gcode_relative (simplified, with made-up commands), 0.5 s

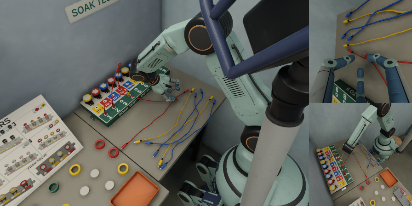R 379 -87 60, -32 -55 -77, 39 66 -64, 36, tips 0 -25 147, 23 13 147, -23 13 147. Base. Camera -1 489 781, 43 -49 -76, -77 -64 -3

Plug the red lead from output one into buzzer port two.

G91 G1 X7.2 Y-2.7 Z-0.4 A17.0 B-9.6 C-1.0 S35.2
